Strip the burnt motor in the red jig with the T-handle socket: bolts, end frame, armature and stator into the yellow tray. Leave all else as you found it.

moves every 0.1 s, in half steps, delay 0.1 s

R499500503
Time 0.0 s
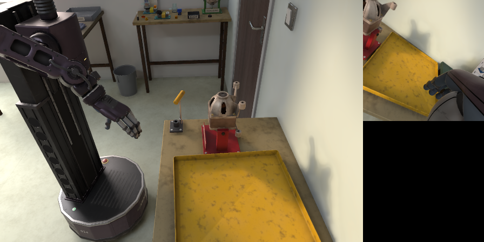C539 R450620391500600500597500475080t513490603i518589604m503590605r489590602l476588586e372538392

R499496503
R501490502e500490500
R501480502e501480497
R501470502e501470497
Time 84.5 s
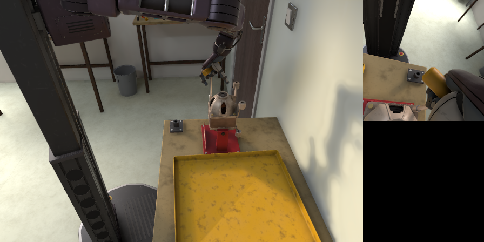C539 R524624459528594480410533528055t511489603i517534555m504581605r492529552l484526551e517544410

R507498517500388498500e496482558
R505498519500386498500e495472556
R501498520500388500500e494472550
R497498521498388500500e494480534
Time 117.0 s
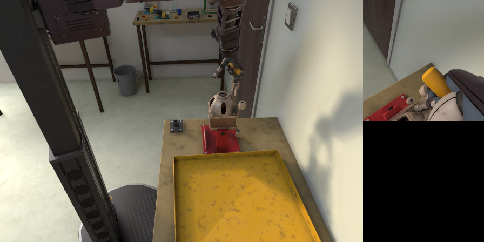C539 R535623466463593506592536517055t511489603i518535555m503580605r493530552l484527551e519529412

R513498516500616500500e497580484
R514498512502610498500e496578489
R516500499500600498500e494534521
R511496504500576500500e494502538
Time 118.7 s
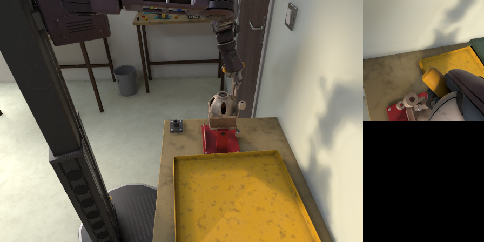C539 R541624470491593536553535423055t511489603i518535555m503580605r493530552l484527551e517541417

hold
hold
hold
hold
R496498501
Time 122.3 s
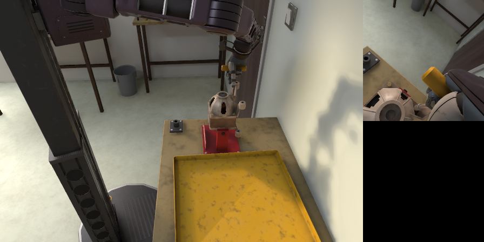C539 R539625457496593463476536590055t511489603i518535555m503580605r493530552l484527551e517547403

R518498499500382498500e495510564
R519498505500384498500e489508567
R517498507500384500500e488502573
R514498512500382500500e488496571
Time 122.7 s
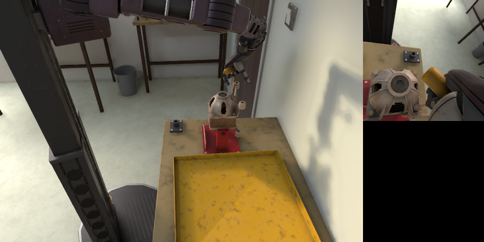C539 R544625458526593473416535541055t511489603i518535555m503580605r493530552l484527551e515549417

R513496516500384498500e488492559
R509498519500384498500e490494548
R506496521500384498500e494490534
R502498522500388500500e497490519
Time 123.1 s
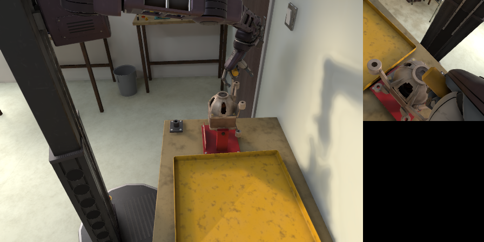C539 R547625463538593502414536463055t511489603i518535555m503580605r493530552l484527551e513547427

R497498521500396500500e501486506
R497498517500416500500
R496498511500442500500
R495498507500466500500
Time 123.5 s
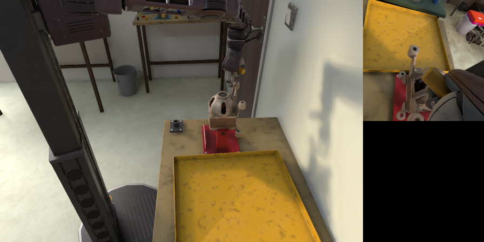C539 R547625467529593523452535420055t511489603i518535555m503580605r493530552l484527551e514544428

R494494503
R496490501
R498490502
R496492503
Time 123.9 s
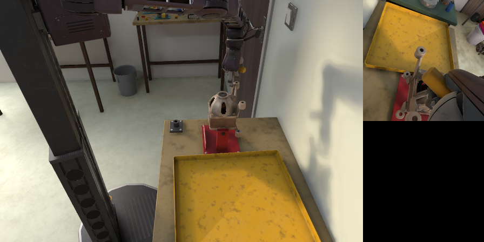C539 R547623467528593525457535417055t511489603i518535555m503580605r493530552l484527551e514543427

R496494501
hold
hold
hold
R498498498500514500500
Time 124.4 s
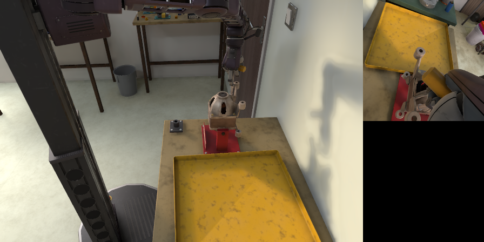C539 R547623467528593525457536417055t511489603i518535555m503580605r493530552l484527551e514543427

R499498496500532500500
R501498492500558500500
R500498486500582500500e497512505
R495500483500600500500e498508498
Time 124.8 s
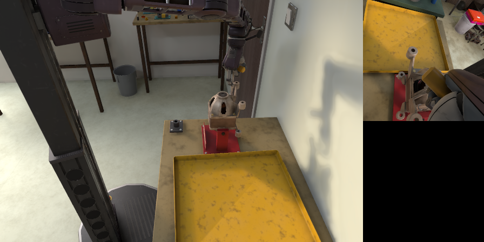C539 R548623465534593515433536435055t511489603i518535555m503580605r493530552l484527551e514545427

R493500481500610500500
R489498482500614500500
R485498482500616500500
R481498485500616500500e516492449
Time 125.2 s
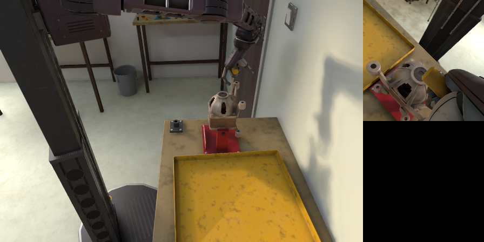C539 R546623460535593486407536504055t511489603i518535555m503580605r493530552l484527551e515547422

R478498490500616500500e516484442
R477498494500616500500e513480437
R475498498500614500500
R476498504500616500500
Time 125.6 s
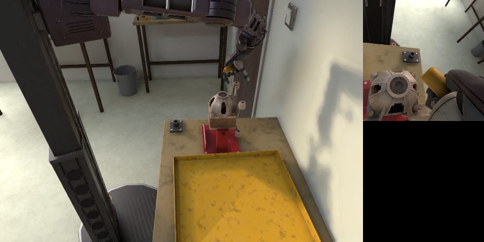C539 R542623457512593464442536573055t511489603i518535555m503580605r493530552l484527551e518543409

R477496508500616500500e507468456
R480498512500614500500e506456477
R482498515502612500500e505450491
R485498519502602500500
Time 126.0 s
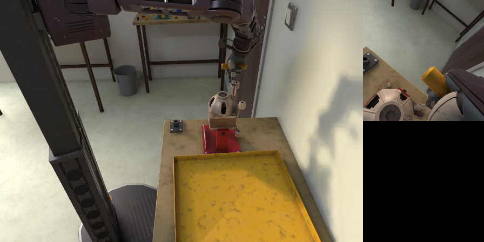C539 R537623459481592467516536592055t511489603i518535555m503580605r493530552l484527551e519534403

R489498518502590500500
R493498515500586500500e498462527
R495498517500586502500e501498504
R497498519500588500500
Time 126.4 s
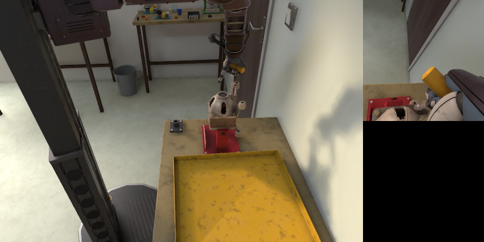C539 R534623463465593485569536562055t511489603i518535555m503580605r493530552l484527551e519528407

R503500518500596500500
R507498519502608498500
R509498519502616498500
R513498516500618498500e495578493
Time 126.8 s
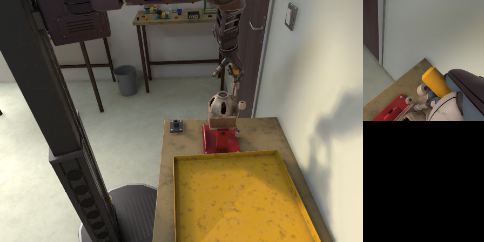C539 R535623467465593513593536500055t511489603i518535555m503580605r493530552l484527551e519531411

R514498512500614500500e494576501
R518500501500604500500e494536523
R511498506500582498500e494506538
R505498505500558498500e496504525
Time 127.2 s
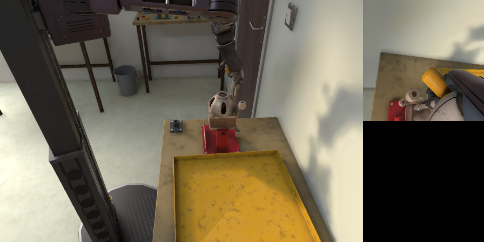C539 R540623470484593534566536434055t511489603i518535555m503580605r493530552l484527551e518541414

R503498504500532500500
R500498500500514500500
hold
hold
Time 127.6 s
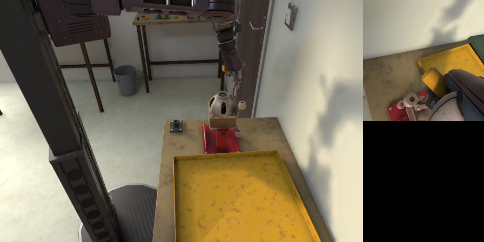C539 R541623470493593537550536421055t511489603i518535555m503580605r493530552l484527551e517542416

hold
hold
R496500503
R496502503
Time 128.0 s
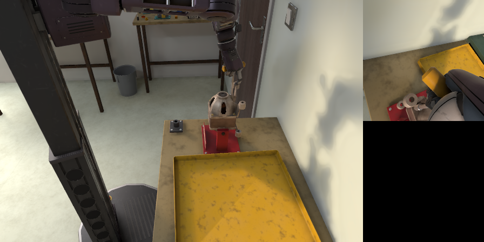C539 R541623470492593537550536421055t511489603i518535555m503580605r493530552l484527551e517542416

R496502503
R496504501
R496506501
hold
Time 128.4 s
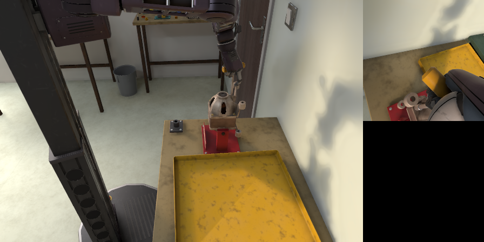C539 R541624470492593537550536421055t511489603i518535555m503580605r493530552l484527551e517543416

hold
hold
R494498501500486500500
R492498499500468500500
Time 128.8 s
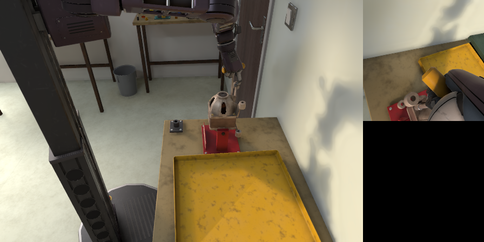C539 R541625471491593537553536423055t511489603i518535555m503580605r493530552l484527551e517543416

R487498498500440500500e505486481
R483498497500416500500e507480468
R481498493500400500500e508480462
R480498489500390500500e505482461
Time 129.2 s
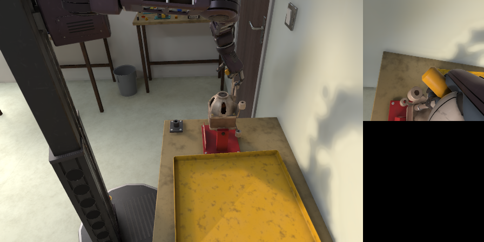C539 R537625469472593526586536464055t511489603i518535555m503580605r493530552l484527551e518539410

R483496487500386500500e503482461
R485498482500384500500e501494459
R489498482500388500500e499504460
R495498481500390500500
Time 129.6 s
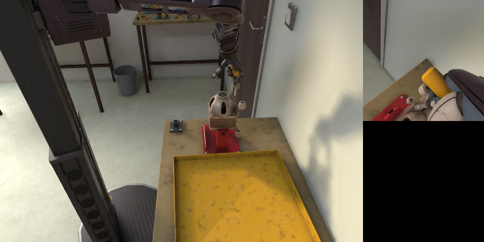C539 R534625465462592497584536540055t511489603i518535555m503580605r493530552l484527551e519538401

R499498482500394500500
R503498483500396498500
R506498485500396498500
R509498484498390500500
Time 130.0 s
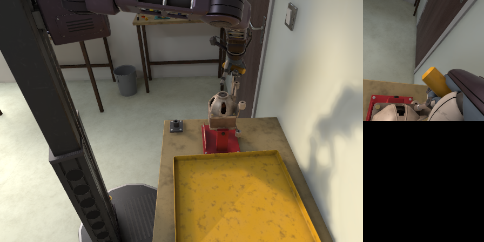C539 R536625460475593471533536587055t511489603i518535555m503580605r493530552l484527551e518541399

R512498488498388500500
R514498489500384500500
R515498495500382500500e494518550
R518498499500382500500e495508566
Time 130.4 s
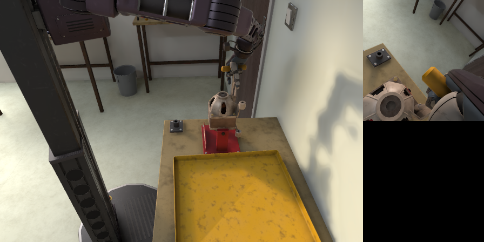C539 R540625457504592462457536583055t511489603i518535555m503580605r493530552l484527551e517547407

R519498505500380498500e492506570
R518498509500380500500e486504571
R514498512500382500500e487502565
R513496516500382498500e490492561
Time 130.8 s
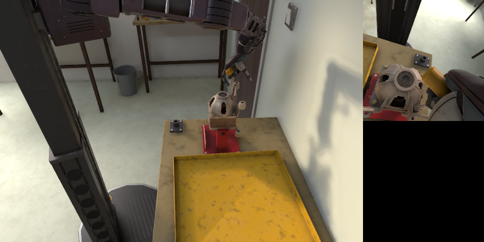C539 R545625459531593479409536521055t511489603i518535555m503580605r493530552l484527551e515548421

R509498519500382498500e490486546
R506496521500384500500e493488532
R502498522500388500500e499492516
R497498521500394500500e503486506
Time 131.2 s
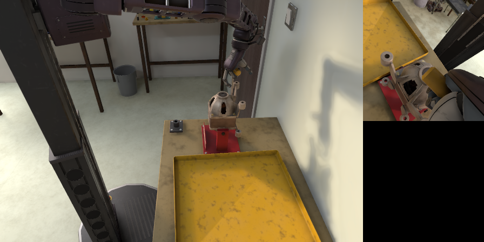C539 R548624464537592510425536445055t511489603i518535555m503580605r493530552l484527551e513546428

R495498517500414500500e504484499
R494498513500440500500
R495496507500466500500
R496494503500486500500
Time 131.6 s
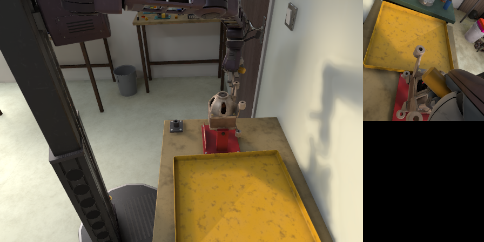C539 R547624467528593526459536416055t511489603i518535555m503580605r493530552l484527551e514543427

R496492503
R496490501
R496492501
hold
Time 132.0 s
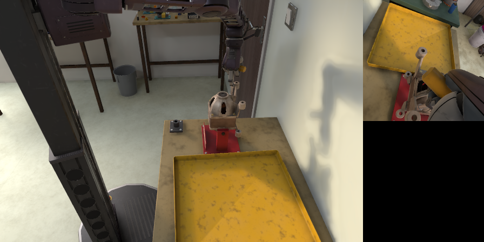C539 R547623467527593526460536416055t511489603i518535555m503580605r493530552l484527551e514542427

hold
R498496498500514500500
R499498496500532500500
R500498490500558500500
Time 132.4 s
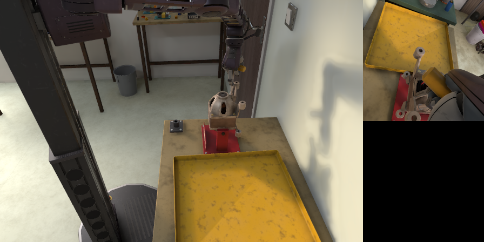C539 R547623467530592523451536421055t511489603i518535555m503580605r493530552l484527551e514543427

R500498486500582500500
R497498482500600500500e498510500
R493500481500610500500e501508492
R491498481500614498500e506506477
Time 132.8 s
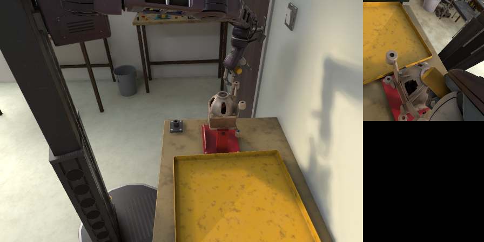C539 R547623462538592498411536472055t511489603i518535555m503580605r493530552l484527551e514545426

R485498482500614500500e512502461
R481498485500616500500e514494451
R480496489500616500500e514488443
R477496494500614500500e514486441
